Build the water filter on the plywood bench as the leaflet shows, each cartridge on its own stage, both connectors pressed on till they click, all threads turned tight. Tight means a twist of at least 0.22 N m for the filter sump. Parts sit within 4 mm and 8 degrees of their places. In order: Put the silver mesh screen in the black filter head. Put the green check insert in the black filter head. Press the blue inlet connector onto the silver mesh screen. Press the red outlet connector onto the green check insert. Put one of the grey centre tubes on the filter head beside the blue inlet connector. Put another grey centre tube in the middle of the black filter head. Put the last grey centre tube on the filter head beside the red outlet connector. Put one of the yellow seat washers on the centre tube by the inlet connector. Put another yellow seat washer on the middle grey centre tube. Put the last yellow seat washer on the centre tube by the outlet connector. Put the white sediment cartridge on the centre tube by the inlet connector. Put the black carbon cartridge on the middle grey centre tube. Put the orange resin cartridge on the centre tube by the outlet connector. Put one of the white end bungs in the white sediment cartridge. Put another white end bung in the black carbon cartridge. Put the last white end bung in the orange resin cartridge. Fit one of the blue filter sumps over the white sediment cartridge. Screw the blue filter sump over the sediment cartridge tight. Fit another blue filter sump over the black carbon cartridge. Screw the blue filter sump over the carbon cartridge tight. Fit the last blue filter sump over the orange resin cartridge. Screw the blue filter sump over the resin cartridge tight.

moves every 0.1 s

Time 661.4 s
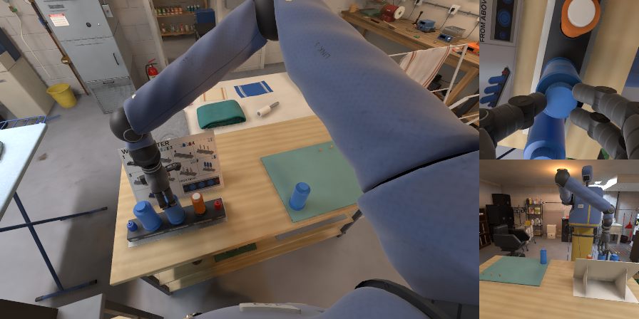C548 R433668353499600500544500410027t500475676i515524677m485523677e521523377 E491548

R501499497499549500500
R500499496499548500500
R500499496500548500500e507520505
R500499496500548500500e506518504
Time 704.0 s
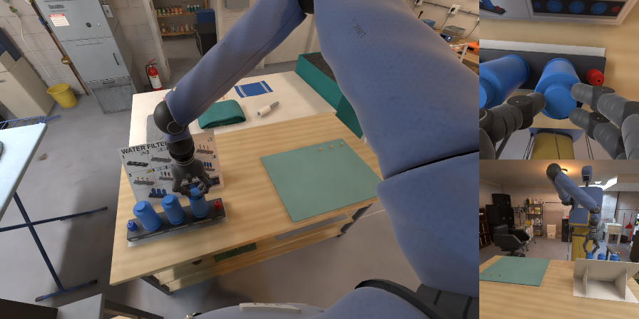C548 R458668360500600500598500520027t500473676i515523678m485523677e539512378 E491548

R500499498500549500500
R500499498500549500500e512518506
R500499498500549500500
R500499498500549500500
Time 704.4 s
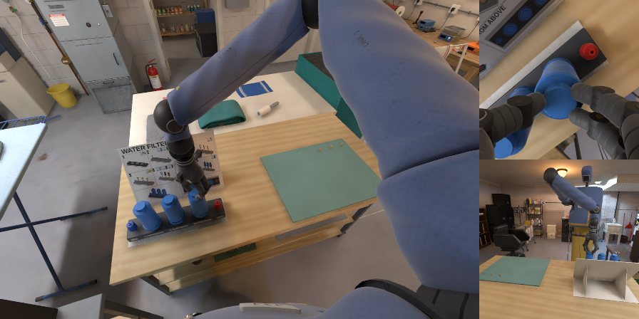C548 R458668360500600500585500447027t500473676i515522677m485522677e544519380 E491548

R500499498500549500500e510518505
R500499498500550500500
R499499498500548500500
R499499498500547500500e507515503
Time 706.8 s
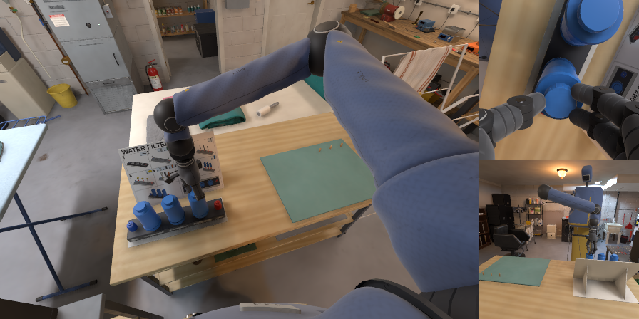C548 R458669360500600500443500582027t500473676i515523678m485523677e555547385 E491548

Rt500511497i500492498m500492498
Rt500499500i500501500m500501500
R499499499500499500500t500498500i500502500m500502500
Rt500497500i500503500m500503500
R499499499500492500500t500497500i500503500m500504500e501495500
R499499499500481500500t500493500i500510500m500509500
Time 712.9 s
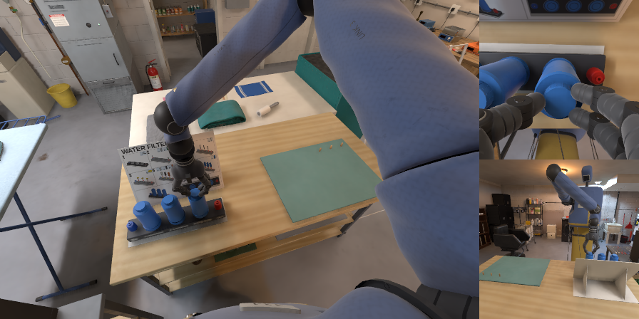C548 R458668360500600500599500516028t500473676i515522678m485523677e539512378 E491548

R499499498500549500500e513518507
R500499498500549500500
R499499498500549500500e509517505
R499499498500550500500
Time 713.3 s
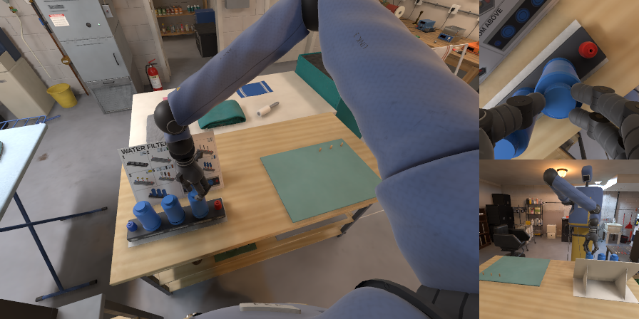C548 R458668360500600500587500451027t500473676i515522678m485522677e544519380 E491548

R500499498500549500500
R500499498500548500500e509518504
R499499498500548500500
R499499498500547500500
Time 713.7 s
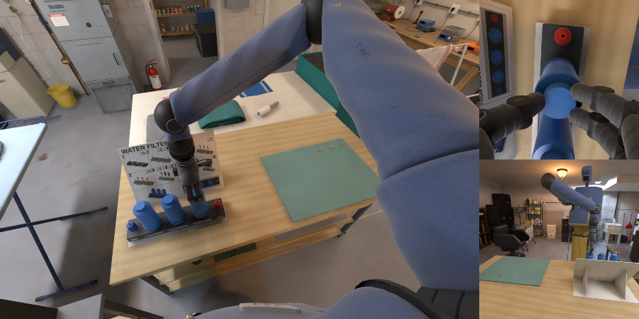C548 R458668360500600500522500402027t500473676i515522678m485522677e548527382 E491548

R499499498500547500500e510516504
R499499498500547500500
R499499498500546500500
R499499498500546500500e507514502
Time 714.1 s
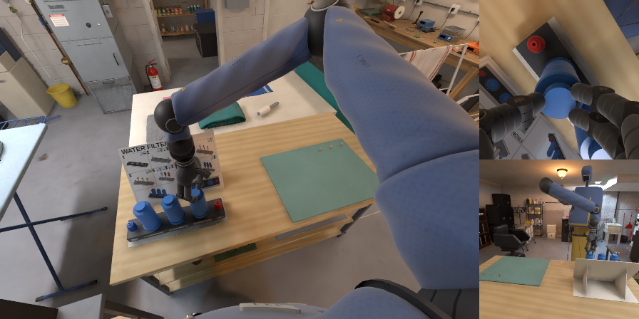C548 R458669360500600500452500412027t500473676i515522678m485522677e551534384 E491548

R499499498500547500500
R499499498500547500500
R499499498500546500500e507515502
R499499498500547500500
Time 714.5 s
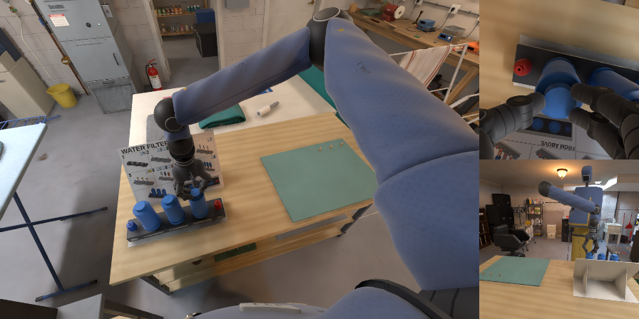C548 R458669360500600500406500466027t500473676i515522678m485522677e553540384 E491548

R499499498500547500500e505515501
R499499498500546500500
R499499498501547500500e505514501
R499499498501547500500
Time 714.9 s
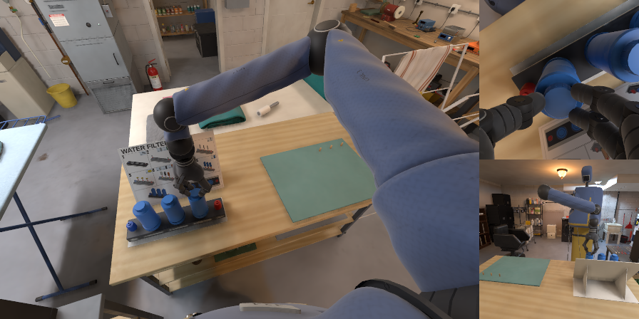C548 R458668360500600500404500528027t500473676i515522678m485522677e555546385 E491548

R499499498500547500500e505512501
R499499499500542501500
R499499499500532500500e498487500
R499499499500520500500
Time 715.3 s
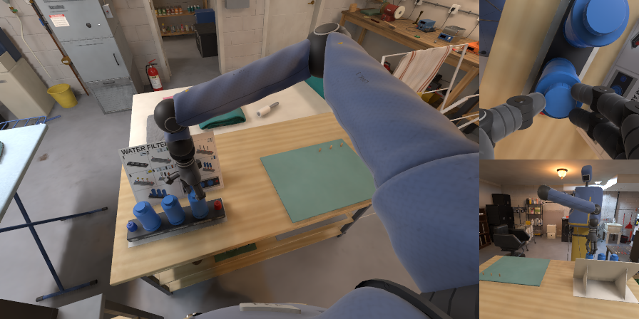C548 R457670360500600500441500580027t500473676i515522678m485522677e555548385 E491548

R499499498501508500500
hold
hold
Rt500518494i500485495m500486495
R499499499500499500500t500505499i500496499m500496499
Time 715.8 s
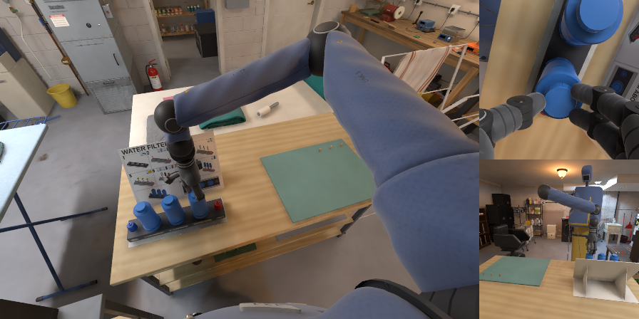C548 R458670360500600501444499583027t500473676i515523678m485523677e555547385 E491548

Rt500499500i500501500m500501500
R499499499500497500500t500498500i500502500m500502500
R499499499500488500500t500497500i500503500m500503500
R499499499500477499500t500496500i500505500m500505500e499494500
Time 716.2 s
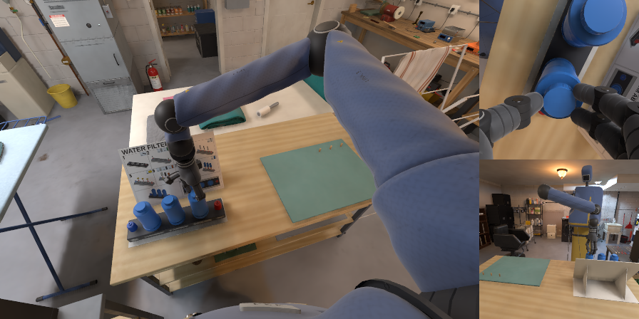C548 R458670360500600500440500580032t500470676i515525678m485525678e555546385 E491548

R499499498500465499500t500492500i500510500m500509500e495489499
R499499498500456500500t500495500i500508500
R499498499500453500500e497485499
R499499499500452500500
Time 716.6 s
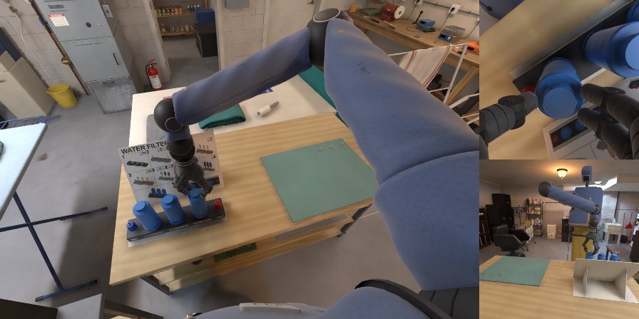C548 R458668360500600500406500534047t500464676i515534678m485533678e553539384 E491548

R499499499500452500500
R499499498500452500500e495487498
R499498499500452500500
R499498499500452500500
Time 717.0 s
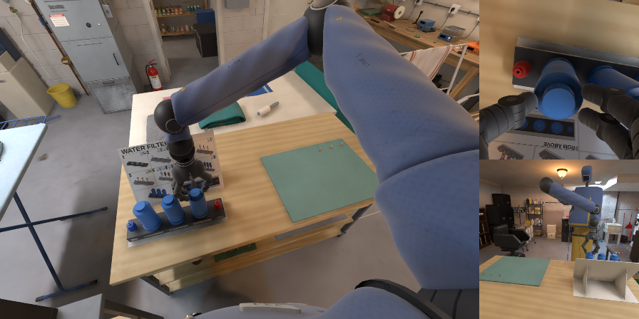C548 R458669360500600500412500453048t500464676i515534678m485534678e551533384 E491548

R499499499500453500500e495487498
R500499499500452500500
R499498499500452500500e491484496
R499500498501452500500
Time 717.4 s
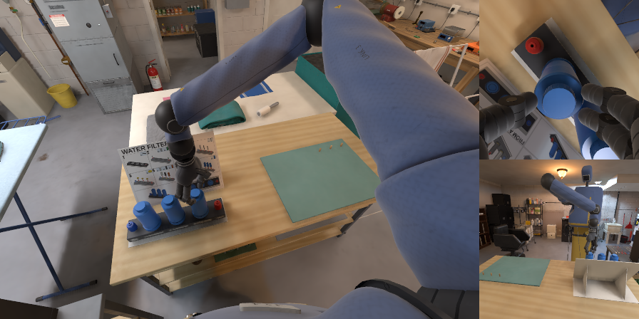C548 R458669360500600499457499410048t500464676i515534678m485534678e547527382 E491548

R499499499501452500500
R499498499500452500500e492485496
R499498499500452499500
R499499499500452500500e490484495
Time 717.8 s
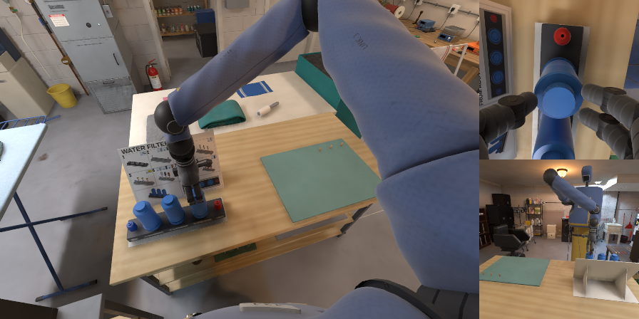C548 R458669360500600500539500408048t500464676i515534678m485534678e543519380 E491548

R499499499500452500500
R499498499500452500500
R500499498500452500500e489485494
R499499499500452500500
